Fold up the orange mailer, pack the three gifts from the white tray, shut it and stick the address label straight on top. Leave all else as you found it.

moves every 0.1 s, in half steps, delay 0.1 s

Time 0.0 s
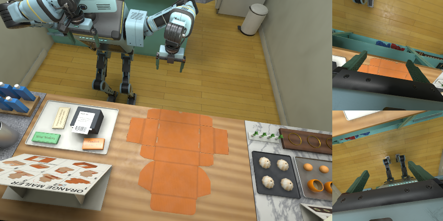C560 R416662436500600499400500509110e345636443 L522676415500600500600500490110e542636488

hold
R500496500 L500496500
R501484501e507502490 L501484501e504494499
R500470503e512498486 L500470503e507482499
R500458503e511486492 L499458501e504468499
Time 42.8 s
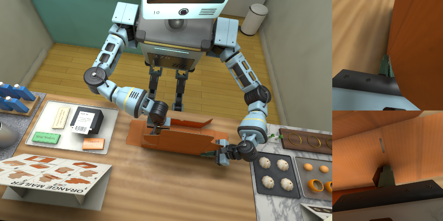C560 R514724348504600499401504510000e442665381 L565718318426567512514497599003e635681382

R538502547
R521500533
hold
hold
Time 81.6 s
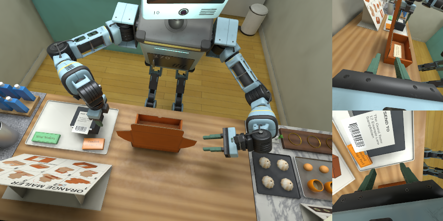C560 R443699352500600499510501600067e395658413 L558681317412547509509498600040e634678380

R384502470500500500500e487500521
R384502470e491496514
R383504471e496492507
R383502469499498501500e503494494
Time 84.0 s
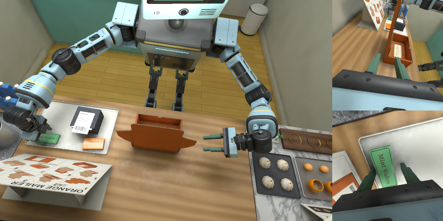C560 R372723335500600500508500600070e400664407 L558681317412547509509498600040e634678380

hold
R500500500500500500485
hold
hold
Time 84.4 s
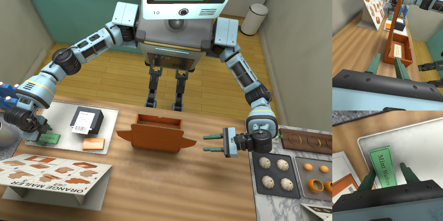C560 R372723335500600500508500600063e400664407 L558681317412547509509498600040e634678380

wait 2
R500502500
R500506500500500500460
R500506500500500500460
R500504500500500500490
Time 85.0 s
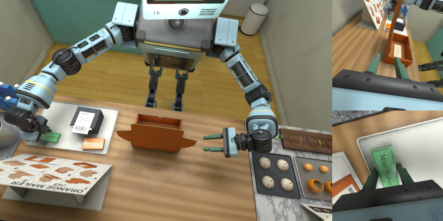C560 R372724335500600500508500600050e400665406 L558681317412547509509498600040e634678380

R500504500500500500490
R500504500500500500490
R500494500
R500480500
R499446499
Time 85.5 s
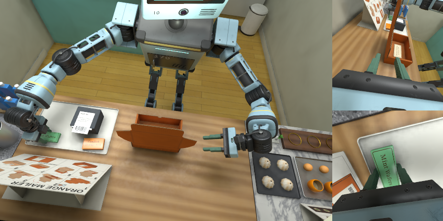C560 R372723335500600500508500600049e400664407 L558681317412547509509498600040e634678380

R500414500
R501400499
R501404499
R501438499
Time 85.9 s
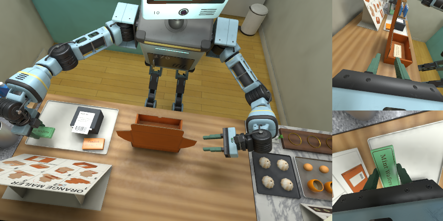C560 R372705335500600500508500600049e399657407 L558681317412547509509498600040e634678380

hold
R500500500
hold
R504500501
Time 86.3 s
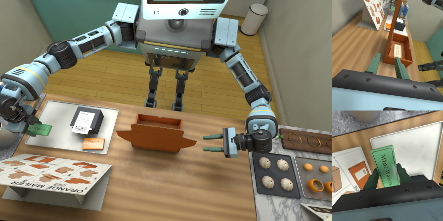C560 R372699335500600500508500600049e400654406 L558681317412547509509498600040e634678380

R530500507
R561500514
R576498521500500500500
R594498525
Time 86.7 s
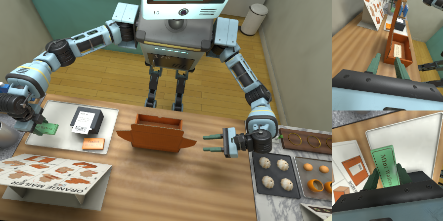C560 R381699337500600500508500600049e396655411 L558681317412547509509498600040e634678380

R613500527
R624500530501502499500e488502517
R625498531
R628498531
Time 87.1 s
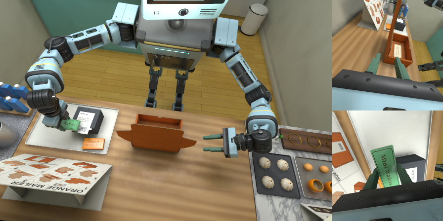C560 R406699343499600500509500600049e392657418 L558681317412547509509498600040e634678380

R627498530
R627500530
R627498530501502499500
R627498524e529500458
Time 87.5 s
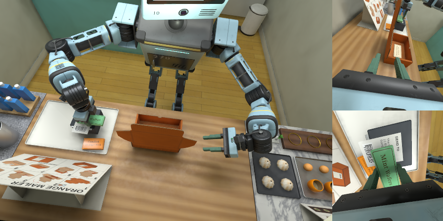C560 R433699350499600500509500600049e393658416 L558681317412547509509498600040e634678380

R627500519e539498448
R627500505e555502436
R629502489500500500500e566502427
R628502479
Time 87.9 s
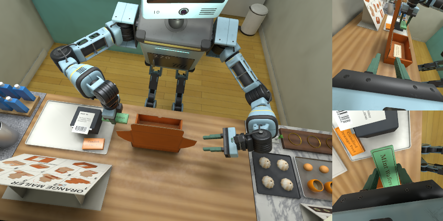C560 R462699353500600500510500600049e402658404 L558681317412547509509498600040e634678380

R625502479
R626500481
R626504481
R620514480
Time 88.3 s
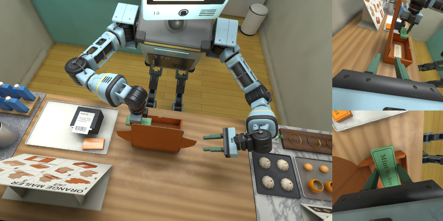C560 R490700349500600500510500600049e422659388 L558681317412547509509498600040e634678380

R611530482
R574566490
R530604496
R503598500
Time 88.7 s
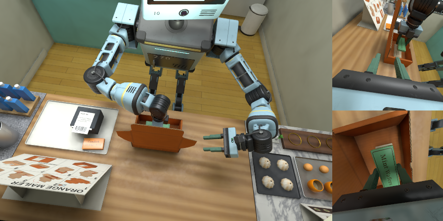C560 R510710346499600500510500600049e441662380 L558681317412547509509498600040e634678380

R497560500499500499514
R497526500
hold
hold
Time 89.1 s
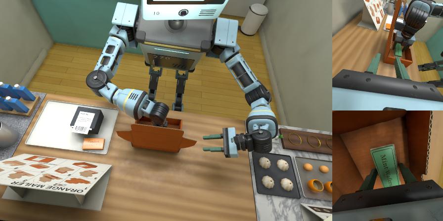C560 R510722345500600500510500600063e441670381 L558681317412547509509498600040e634678380

R500500500
R500464500
R500416500
R479398501
